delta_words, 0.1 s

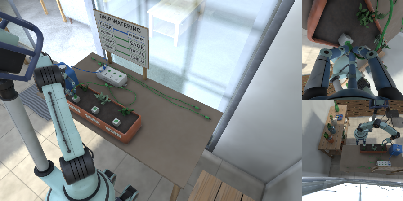R -470 900 804, 51 83 -21, 76 -56 -33, 11, tips 0 -20 147, 9 4 148, -10 4 148. Base. Camera 1855, 0 77 64, 100 0 0

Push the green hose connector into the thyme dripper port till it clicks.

R down 1 close 11t500500500i487496493m516494492 B500500500
